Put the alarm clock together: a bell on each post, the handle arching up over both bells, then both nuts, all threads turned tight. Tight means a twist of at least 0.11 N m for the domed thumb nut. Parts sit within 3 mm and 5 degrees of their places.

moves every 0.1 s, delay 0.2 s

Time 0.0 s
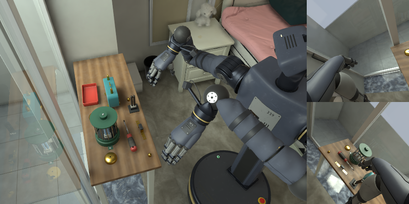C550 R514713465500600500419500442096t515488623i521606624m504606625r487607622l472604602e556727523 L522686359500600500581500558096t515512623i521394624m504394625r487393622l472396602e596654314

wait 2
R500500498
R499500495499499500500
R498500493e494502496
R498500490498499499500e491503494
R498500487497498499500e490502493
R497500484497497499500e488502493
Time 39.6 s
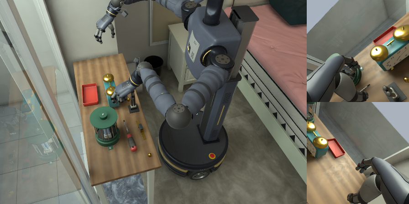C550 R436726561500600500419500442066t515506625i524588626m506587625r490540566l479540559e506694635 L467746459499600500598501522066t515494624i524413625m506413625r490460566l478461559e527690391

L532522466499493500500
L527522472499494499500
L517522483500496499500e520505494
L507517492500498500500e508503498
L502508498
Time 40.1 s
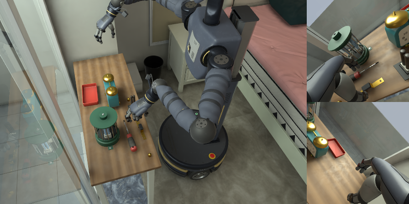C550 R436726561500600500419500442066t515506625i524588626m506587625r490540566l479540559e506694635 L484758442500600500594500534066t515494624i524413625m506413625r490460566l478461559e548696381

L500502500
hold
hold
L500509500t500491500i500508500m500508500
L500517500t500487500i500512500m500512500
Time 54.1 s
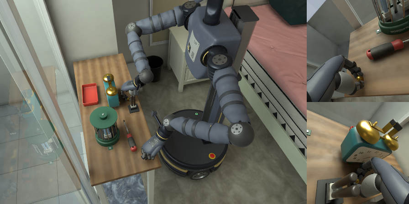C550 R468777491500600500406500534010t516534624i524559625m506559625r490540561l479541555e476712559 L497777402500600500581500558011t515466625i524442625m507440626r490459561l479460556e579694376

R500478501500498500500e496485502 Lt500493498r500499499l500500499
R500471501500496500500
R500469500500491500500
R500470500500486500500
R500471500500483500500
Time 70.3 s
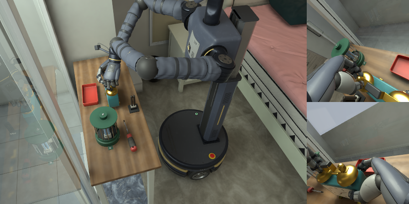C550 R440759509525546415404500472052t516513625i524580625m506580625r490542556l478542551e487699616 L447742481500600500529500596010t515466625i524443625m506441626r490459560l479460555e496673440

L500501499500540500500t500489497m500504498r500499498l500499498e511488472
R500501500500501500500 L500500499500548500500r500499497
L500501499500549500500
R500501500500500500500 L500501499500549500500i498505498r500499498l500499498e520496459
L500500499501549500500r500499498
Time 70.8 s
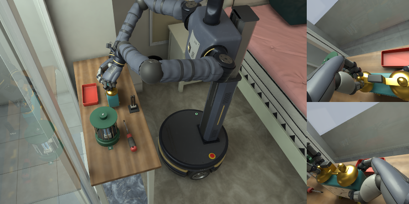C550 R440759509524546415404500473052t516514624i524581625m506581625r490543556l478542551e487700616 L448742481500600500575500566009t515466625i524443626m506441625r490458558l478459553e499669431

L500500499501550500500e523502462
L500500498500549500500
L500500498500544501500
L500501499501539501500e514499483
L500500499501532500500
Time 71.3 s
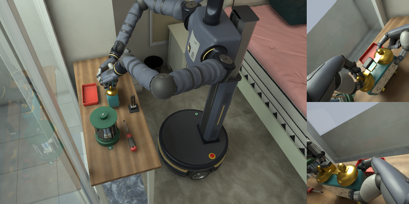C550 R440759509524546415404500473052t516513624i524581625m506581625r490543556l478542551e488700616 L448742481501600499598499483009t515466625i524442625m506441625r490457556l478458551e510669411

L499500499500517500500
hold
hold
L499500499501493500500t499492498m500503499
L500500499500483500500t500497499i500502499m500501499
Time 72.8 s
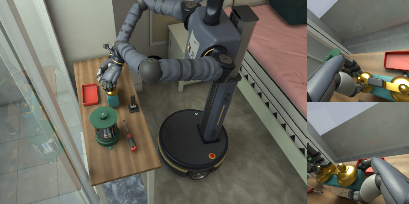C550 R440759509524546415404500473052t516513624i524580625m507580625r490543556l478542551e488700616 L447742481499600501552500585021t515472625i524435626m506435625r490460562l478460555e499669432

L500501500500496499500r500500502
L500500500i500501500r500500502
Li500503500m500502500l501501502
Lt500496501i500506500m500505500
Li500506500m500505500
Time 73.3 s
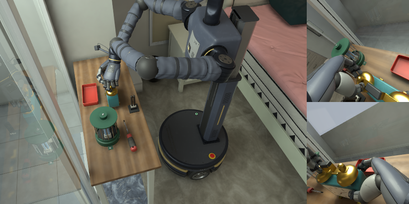C550 R440759509524546415404500473052t516513624i524580625m507580625r490543556l478542551e488700616 L447742481500600500529500596021t515471624i524435626m506435625r490460565l478460558e496672440

Lt500496500i500506500m500505500
Lt500494500i500507500m500505500
Lt500499500i500502500m500506500
Lt500496499i499503499m500502499
Lt501491497i498505498m500503498r500500498l500499499
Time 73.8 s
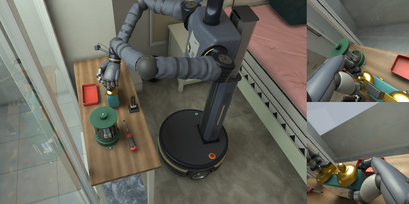C550 R440759509524546415404500473052t516513624i524580625m507580625r490543556l478542551e488700616 L447742481500600500529500596011t515468625i525442627m506442626r490460566l479461559e496672440

Lt501489496i498506497m500503497r500500497l501500497
L500500500500514500500t501491497i499505498m500503498
L500500500500534501500r500500497l501500497e509490477
L500500499500546501500r500500497
L500500499500548500500l500500498e517491462
L500500500500548500500t500491497i499506498r500500497l500500498
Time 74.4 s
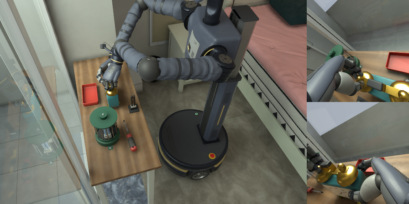C550 R440759509524546415404500473052t516513624i524580625m507580625r490543556l478542551e488700616 L447742481500600500558500581009t515466624i524442626m506442625r490460562l479461556e498670435

L500500500500549500500t500490497m500504498l500499498e521498461
L500499499501549500500t500489497i498507498m500505498r500499497l500499498
L500499499501548500500t501489497l500499498
L500500500501544500500r500499498e518505473
L500500500500540500500r500499498l500499499e514497483
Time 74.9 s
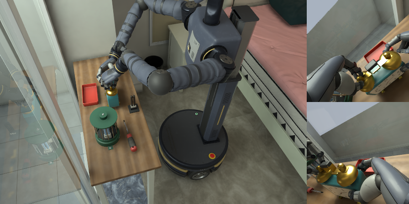C550 R440759509524546415404500473052t516513624i524580625m507580625r490543556l478542551e488700616 L448742481500600500600500504009t515466624i524442626m506442625r490460558l479460553e507668415

L500499499500534500500
L500499499501521500500e506498494
Li499508497r499499499l500499499
hold
hold
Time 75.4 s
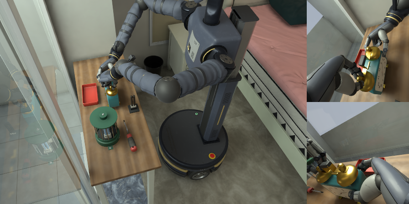C550 R440759509524546415404500472052t516513624i524580625m507580625r490543556l478542551e488700616 L448742480500600500586500449009t516466624i524442626m506442625r490458556l478459551e514669406

L499500500500492500500t500495499i499504499m500502499
L500500500500483500500t500499500i499500500m499500500r501500500l500501501
L500500501500469500500t500501500i499498500m500498500e491502510
L499500501500457500500t501503500i500497500m500497500
L499500500500450500500t501504500i500496500m500496500e479497531
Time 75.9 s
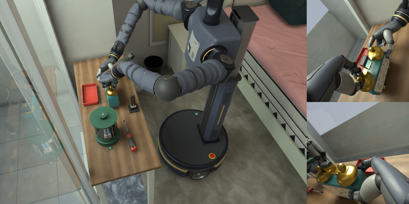C550 R440759509524546415404500472052t516513624i524580625m507580625r490543556l478542551e488700616 L448742480500600500593500464011t515467625i524441626m506441625r490458556l478458551e513668407

L499500500499446500500t501504500i500493500m500496500r500501502l501500501
L499500501499444499500t500503500i499495500m500497500r499501504l501501504e475498545
L500501502500443499500i500498500r500503505l501501503
L500501501499443499500t499499500i500500499r500501506l501502504e479506547
L500501500499444499500i500501499l500501504
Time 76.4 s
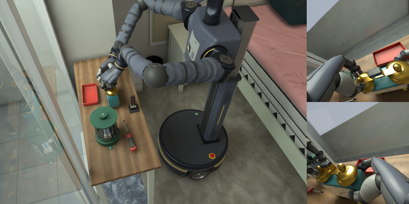C550 R440759509524546415404500472052t516513624i524580625m507580625r490543556l478542551e488700616 L447742481500600501583500556022t516472625i524434626m506436625r490459559l478460554e503667423

Rt499530493 L501500501499460499500r500499503l500501504
L501501501499483499500r500500502l500500503
Lr500500502
L501500499500500500500
hold
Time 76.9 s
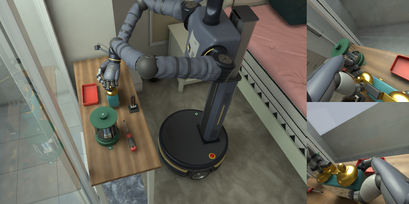C550 R440759509524546415404500472052t516513624i524580625m507580625r490543556l478542551e488700616 L447742481500600500529500596020t515471625i524435625m506436625r490460565l479461559e496672440

Lt500498500i500501500m500502500
Lt500494500i500504500m500505500
Lm500505500
Lt500494500i500504500m500505500
Lt500500499i500504500m500505500
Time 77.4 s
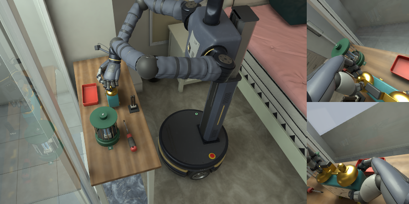C550 R440759509524546415404500473052t515513624i524580625m507580625r490543556l478542551e488700616 L447742481500600500529500596017t515469625i524437625m506438625r490460565l479461559e496672440

Li500504500m500501499
Li500505500m500500499
Li500505500
Lt501495499i500501499m500504499
Lt501490498i499502499m500506499r500500498l500500498
Lr500500497l501500497
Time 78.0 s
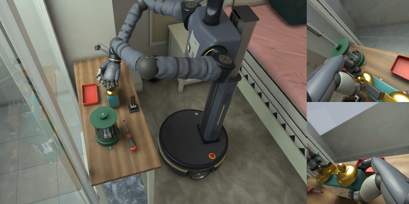C550 R440759509524546415404500473052t516513624i524580625m507580625r490543556l478542551e488700616 L447742481500600500529500596012t515469624i524443626m506440625r490460565l479461559e496672440

L499500500500514500500i499503499m500505498
L499500500500534500500r500500497l501499497e509489478
L500500500500546500500r500500497
L501500500500548500500l500500498
L500500500501548500500t500490497i499504498m500505498r499500497l500500498e519495460
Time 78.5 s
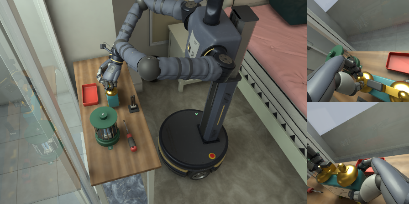C550 R440759509524546415404500473052t516513624i524580625m507580625r490543556l478542551e488700616 L447742481500600500558500581010t516467624i524443625m506442626r491460562l479460556e498670436

L500500500501549500500t499489497i499505498m499506498l500500498
L500500500500549500500r500499497l500499498e522501462
L501500500500548500500r500499498l500499498
L500500499501544500500m500506497e519504472
L500500499501540500500r500499499l500499499e515499481
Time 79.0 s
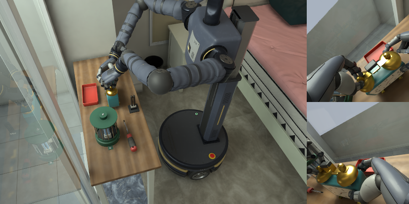C550 R440759509524546415404500473052t515513624i524580625m507580625r490543556l478542551e488700616 L448742481500600499600500504009t516466624i524443625m506442626r490459558l479460553e507668416

L500500499501534500500
L499500499501521500500e505500494
Lr499499499
hold
hold
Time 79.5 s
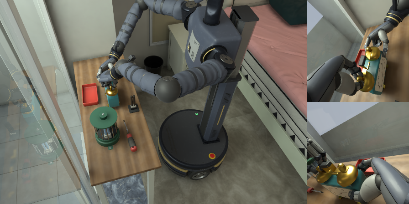C550 R440759509524546415404500472052t515513624i524580625m507580625r490543556l478542551e488700616 L448742481500600500586500448009t516466624i524442625m506442625r490458557l478459551e514668407

L500500500500492500500t499495498i499503499m500503499
L500500500500483500500t500499500i500500501m500501500r501500500
L500500500500470499500t500502500i500498500m500499500e492500510
L500500500500459499500t501503500i500497500m500498500
L499501501499451500500t501504500i500496499m500496499
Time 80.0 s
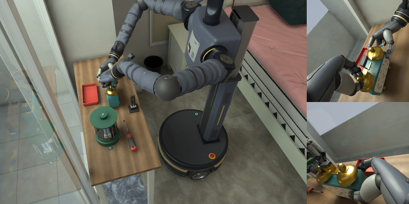C550 R440759509524546415404500473052t515513624i524580625m507580625r490543556l478542551e488700616 L448742481500600500593500464011t515467625i524442626m506441626r490458556l478458551e513667408

L499500501499446500500t500504500i500496500e476496538
L499500501500444500500t500502500i500497500m500496500r500501502l500501501
L500500501500444500500r499501502l500500503e477501546
L500501501499444499500t499499500r499501506l500501503
L500501501499444499500l501503504e482510544
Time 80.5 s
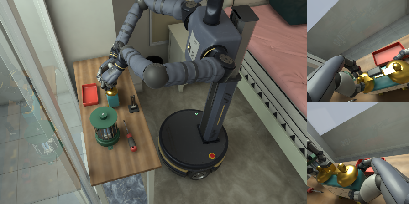C550 R440759509524546415404500473052t515513624i524580625m507580625r490543556l478542551e488700616 L447742481500600501583500555020t516472624i524436625m506437625r491458557l478459552e503667423

L500501501500458499500l501502504
L500500501500481499500r500500502
Lr500500502
L500501499500499500500r500500502l500500502
L500501500i500499500r500500502
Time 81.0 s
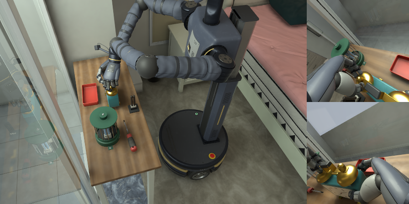C550 R440759509524546415404500473052t515513624i524580625m507580625r490543556l478542551e488700616 L447742481500600500529500596020t515471625i524436625m506436626r490459563l479461557e496671440

Lr500500502
Lt500499500i500501500m500501500
Lt500494500i500505500m500506500
hold
Lt500495500i500505500m500506500
Lt500500499i500505500m500501500
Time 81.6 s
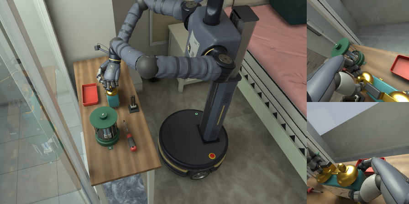C550 R440759509524546415404500473052t515513624i524580625m507580625r490543556l478542551e488700616 L447742481500600500529500596017t515469625i524437625m506437626r490459566l478461559e496671440

Li500505500m500501499
hold
Lt501493499i499501499m500504498
L500500500500501500500t501488498i499502498m500506498r500500497l501499498
L500500500500513500500
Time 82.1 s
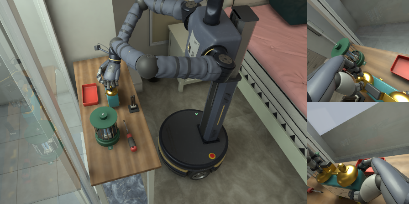C550 R440759509524546415404500473052t515513624i524580625m507580625r490543556l478542551e488700616 L447742481500600500529500596012t515468624i525443626m506440626r490459566l478461559e496671440

L500500500500532500500t501491498i499504499r500500497l501499497
L500500499500544500500r500500497e513488469
L500500499500548500500t500492497l500500498
L500500500500549500500t499490497i499505498r500500497l500500498e519493461
Rm499483495 L500500500500549500500t499489496m500506498l500500498
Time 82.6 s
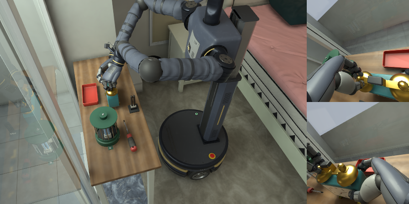C550 R440759509524546415404500473052t515513624i524581625m507580625r490543556l478542551e488700616 L447742481500600500571500571009t516466625i524442626m506442626r490459562l479460556e499668432

L500500500501548500500t499488496i499506498r500499497l500499498e522502461
L500500499501548500500l500499498
L500499499501546501500r500499497l500499498e520504470
L500500499501541500500e515499481
L500500500501535500500
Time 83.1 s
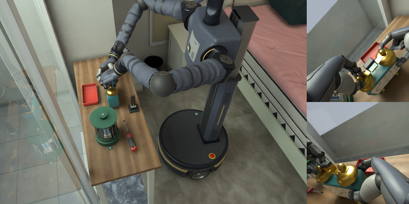C550 R440759509524546415404500473052t515513624i524580625m506580625r490543556l478542551e488700616 L448742481500600500600500497009t516466624i524443625m506441626r490459558l478459553e509668413

L500499500501522500500i498506498r500499499l500499499e505498495
hold
L499500500500501500500
Lt499492498i499504499m500505498
L499499499500499500500t499494498i499503499m500504498
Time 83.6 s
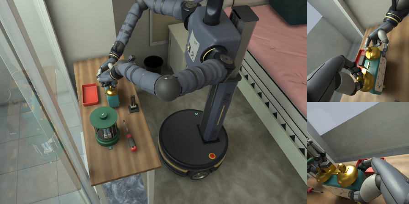C550 R440759509524546415404500472052t515513624i524580625m506580625r490543556l478542551e488700616 L448742481500600500586500449009t516466624i524442626m506441626r490457556l478458551e514667407

L500500500500493500500t500497499i500501499m500502499
L500500500500485500500t500500499i500499500m500499500
L500500500500472499500t500502500i500498500m500498500e493502508
L500500500500460500500t500503500i500497500m500497500
L500500501500452500500t500504500i500496500m500496500
L499500501500447500500t500504500i499495499m500495499r500502503l500500502e477495537
